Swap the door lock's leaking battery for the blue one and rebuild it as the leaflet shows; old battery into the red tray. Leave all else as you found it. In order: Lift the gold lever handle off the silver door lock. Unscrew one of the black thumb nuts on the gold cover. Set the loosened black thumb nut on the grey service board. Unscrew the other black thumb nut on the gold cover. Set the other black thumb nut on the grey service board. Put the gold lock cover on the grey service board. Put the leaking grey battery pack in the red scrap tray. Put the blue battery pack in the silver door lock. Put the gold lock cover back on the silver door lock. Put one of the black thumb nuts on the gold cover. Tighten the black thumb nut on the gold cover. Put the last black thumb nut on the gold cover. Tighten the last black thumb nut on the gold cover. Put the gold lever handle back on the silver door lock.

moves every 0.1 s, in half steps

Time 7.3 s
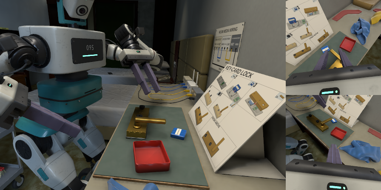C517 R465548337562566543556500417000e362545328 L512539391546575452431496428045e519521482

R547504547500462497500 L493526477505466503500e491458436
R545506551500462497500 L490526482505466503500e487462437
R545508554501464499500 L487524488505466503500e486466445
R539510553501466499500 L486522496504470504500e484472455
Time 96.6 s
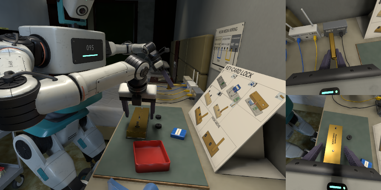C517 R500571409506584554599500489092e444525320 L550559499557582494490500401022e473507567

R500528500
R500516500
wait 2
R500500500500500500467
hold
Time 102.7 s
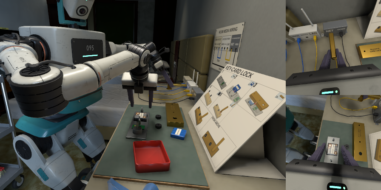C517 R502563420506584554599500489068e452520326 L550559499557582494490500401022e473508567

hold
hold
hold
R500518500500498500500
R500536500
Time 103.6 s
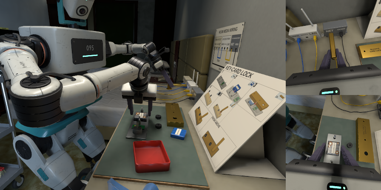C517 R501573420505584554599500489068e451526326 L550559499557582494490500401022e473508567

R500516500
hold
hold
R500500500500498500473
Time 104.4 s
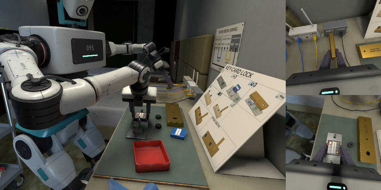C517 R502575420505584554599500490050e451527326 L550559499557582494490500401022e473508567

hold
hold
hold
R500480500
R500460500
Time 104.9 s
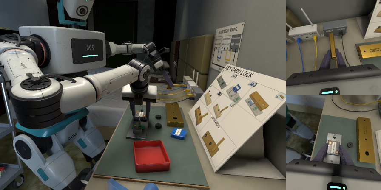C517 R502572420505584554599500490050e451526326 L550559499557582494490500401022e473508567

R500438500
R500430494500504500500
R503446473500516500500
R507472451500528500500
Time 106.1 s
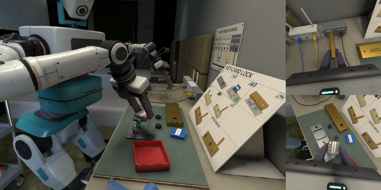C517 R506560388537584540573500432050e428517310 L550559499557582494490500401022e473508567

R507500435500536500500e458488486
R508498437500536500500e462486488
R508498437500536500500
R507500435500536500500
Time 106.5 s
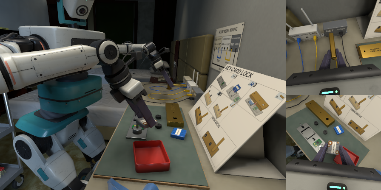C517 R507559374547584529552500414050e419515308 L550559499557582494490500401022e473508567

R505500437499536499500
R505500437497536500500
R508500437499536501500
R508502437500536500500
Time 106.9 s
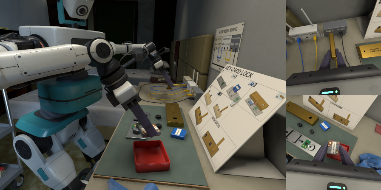C517 R509560359552584514526500403050e414514306 L550559499557582494490500401022e473508567

R505518445500530500500
R504530459500524500500
R504528478
R499518493
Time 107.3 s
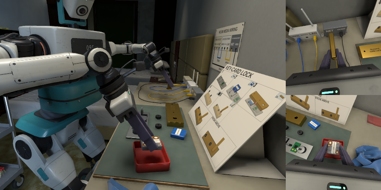C517 R510565352554584507512500401050e411516306 L550559499557582494490500401022e473508567

R499506499
hold
R501500501500502500500
hold
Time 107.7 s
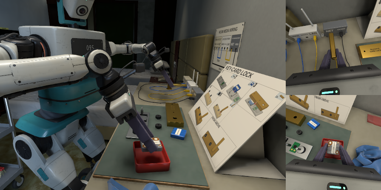C517 R510566352554584506511500401050e411516306 L550559499557582494490500401022e473508567

hold
R500516503
R501532507
R501536504
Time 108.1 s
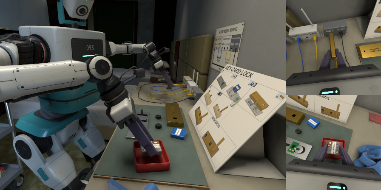C517 R510570353554584506511500401050e412517306 L550559499557582494490500401022e473508567

R499534501
R500528500
R500520500
R500510500
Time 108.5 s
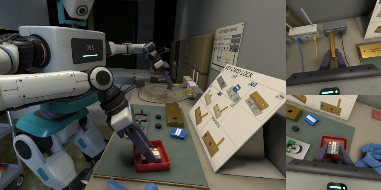C517 R510576353554584506511500401050e411520307 L550559499557582494490500401022e473508567

hold
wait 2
R499500499500500500510
hold
R500500500
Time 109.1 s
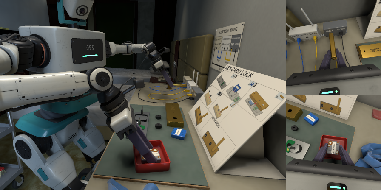C517 R510576353554584506511500401050e411520307 L550559499557582494490500401022e473508567

hold
hold
hold
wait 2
R500474500500490500500e493480495
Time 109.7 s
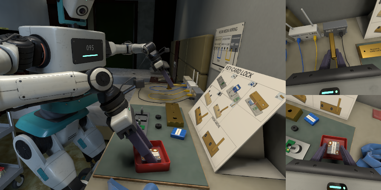C517 R510576353554584507513500401060e411520307 L550559499557582494490500401022e473508567

R501450501500482500514
R507440507500476503500
R513446515498472507500
R524466530496470514500
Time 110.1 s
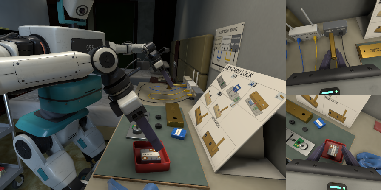C517 R512563355549586516531500405074e413515306 L550559499557582494490500400022e473507567

R532488541495470518500
R536498543492470518500
R536500543489470518500
R537502545489470518500
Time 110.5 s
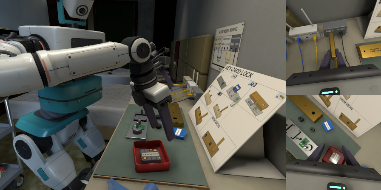C517 R520563365531593519553500415074e433513312 L550559499557582494490500400022e473507567

R537502545489470518500
R536500543488470516500
R536500543485470516500
R536500543484472515500
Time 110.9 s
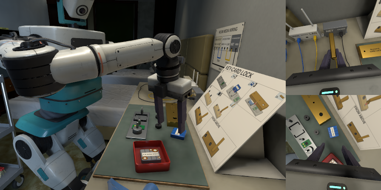C517 R528563375514598515571501430074e453510324 L550559499557582494490500400022e473507567

R537500545484472512500
R537500545484470512500
R536502543482470510500
R533508537484470509500
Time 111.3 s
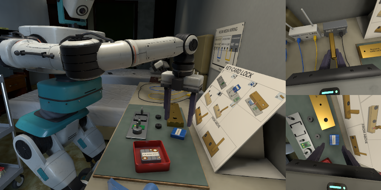C517 R536564385502600504586500448074e468506343 L550559499557582494490500400022e473507567

R527514530487472506500
R516514518491482502500
R505510506497492500500
hold
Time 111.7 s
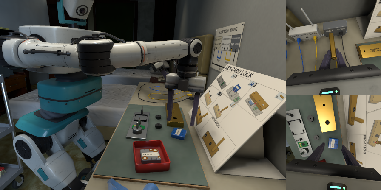C517 R539566388499600500591501459074e473505353 L550559499557582494490500401022e473507567

R501502499
hold
hold
hold
R497518500
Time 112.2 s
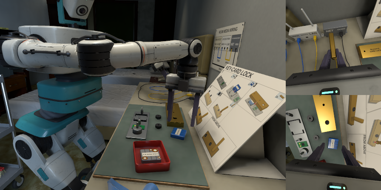C517 R539567388500600500591500459074e473506353 L550559499557582494490500401022e473507567

R497534500500498500500
R497542500
R500542500500498500500
R500538500
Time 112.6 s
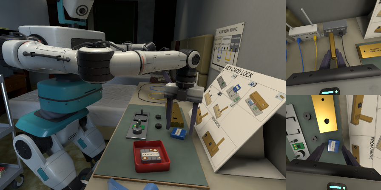C517 R538576388499600500592501460074e473510352 L550559499557582494490500401022e473507567

R500528500
R500516500
hold
hold
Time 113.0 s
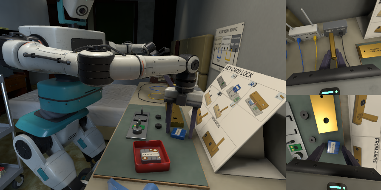C517 R538579388499600500592500460074e473512352 L550559499557582494490500401022e473507567

R500500500501500499467
hold
hold
hold
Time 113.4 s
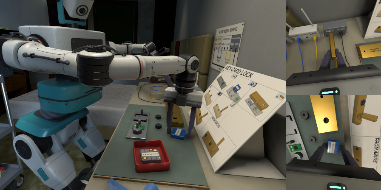C517 R538579388500600500592500460055e472512352 L550559499557582494490500401022e473507567

hold
hold
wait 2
R500472500499506499500
R499446501499514499500
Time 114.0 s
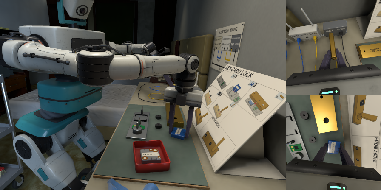C517 R538577388500600500591500458050e472511351 L550559499557582494490500401022e473507567

R496434501500522500500
R493438504501526501500
R490452509500532503500
R487468512499536501500
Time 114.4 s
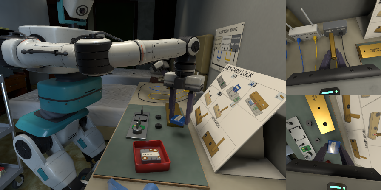C517 R537564389500600500581500441050e472505351 L550559499557582494490500401022e473507567

R485482516500536500500
R484490515500536500500
R482496513500536500500
R484498515500536500500
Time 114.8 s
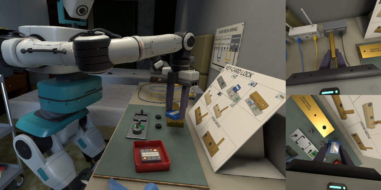C517 R533561392500600499561500421050e472503350 L550559499557582494490500401022e473507567

R482500516501538501500
R482500516501538501500
R482500513500536500500
R482500513500536500500
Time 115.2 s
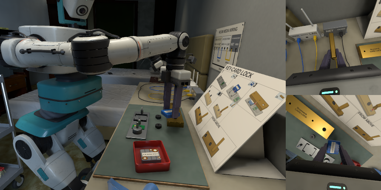C517 R529561395500600500536500407050e471504349 L550559499557582494490500401022e473507567

R482500516500538500500
R482500516500538500500
R482500516500536500500
R482498516500536500500
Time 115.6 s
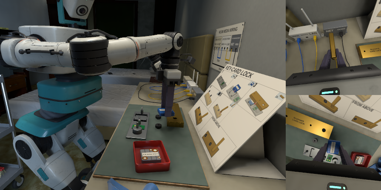C517 R525561399500600500508500400050e471504348 L550559499557582494490500401022e473507567

R482498516500536500500
R482498516501536501500
R484500515501538501500
R484500515500538500500
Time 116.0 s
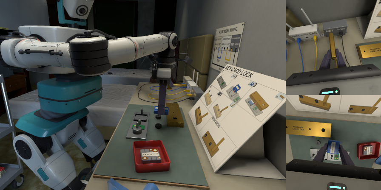C517 R522561402500600500479500402050e471504348 L550559499557582494490500401022e473507567

R482500516500536500500
R482500516500536500500
R481498514500536500500
R481498514500538500500
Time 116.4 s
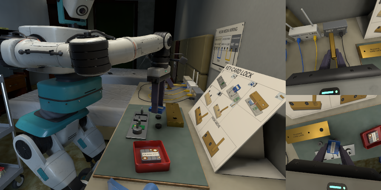C517 R517561406500600500453500412050e471505348 L550559499557582494490500401022e473507567

R484498515500538500500
R484500515501536501500
R482500516501536501500
R482500516500538500500
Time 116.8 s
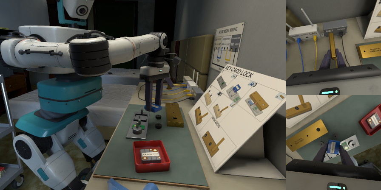C517 R514561409500600500429500429050e471505348 L550559499557582494490500401022e473507567

R482500516500536500500
R484498515499536501500
R482498516499536501500
R482500516500536500500
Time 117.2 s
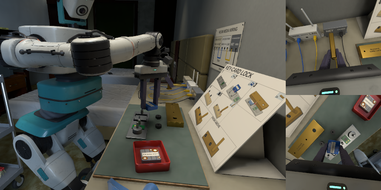C517 R510561412500600500412500452050e471504349 L550559499557582494490500401022e473507567

R482500516500538500500
R481500514500538500500
R481500514500536500500
R484500515501536501500
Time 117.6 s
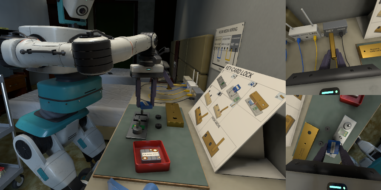C517 R506561416500600500402500479050e472504350 L550559499557582494490500401022e473507567

R484500515501538501500
R482506516500536500500
R485528513500528500500
R490544509500520500500
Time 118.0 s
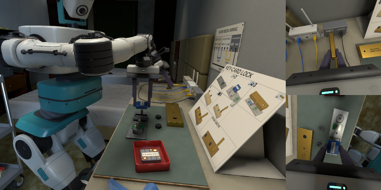C517 R502564419500600500400500505050e472506351 L550559499557582494490500401022e473507567

R496536504500512500500
R499520501
hold
hold
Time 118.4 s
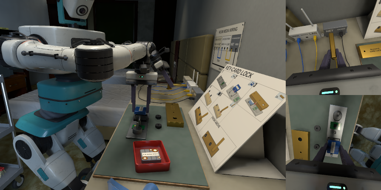C517 R501570420500600500401500510050e472508351 L550559499557582494490500401022e473507567

R500500500
hold
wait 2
R504504502506500492500
R507510502511500485500
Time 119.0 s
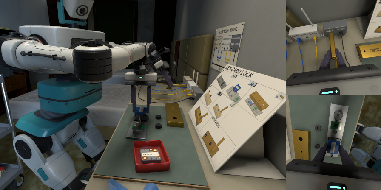C517 R502571420504600503401504510050e471509349 L550559499557582494490500401022e473507567

R504514499511500485500
R501514499509500486500
R499512499
R497512500
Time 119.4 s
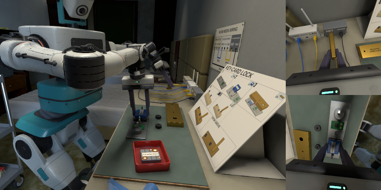C517 R502574420512599508401511511050e468512344 L550559499557582494490500401022e473507567

R499508496497500500500
R499504496493500501500
R497504497487500501500
R499504499484500501500
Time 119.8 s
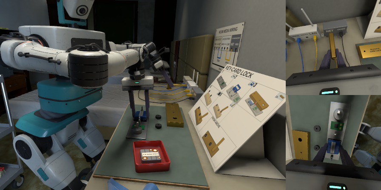C517 R502575419512599502401511510050e470511346 L550559499557582494490500400022e473507567

R499502499490500504500
R496502498497500508500
R496502498499500511500
R499504499501500513500
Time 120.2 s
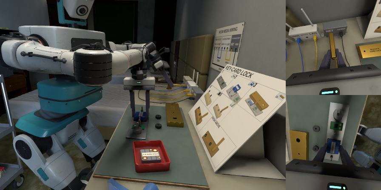C517 R502576419505600499401505510050e471511349 L550559499557582494490500401022e473507567

R499506499502500511500
R500506500501500507500
R500504500
R501504499
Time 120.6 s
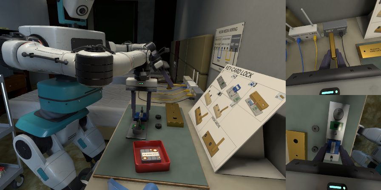C517 R502577419500600499401500510050e472512351 L550559499557582494490500401022e473507567

hold
hold
R500502500500500500514
hold
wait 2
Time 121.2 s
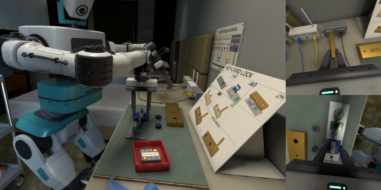C517 R502577419500600500401500510056e472512350 L550559499557582494490500401022e473507567

hold
hold
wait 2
R500474500500492500500
R501448501500484500528
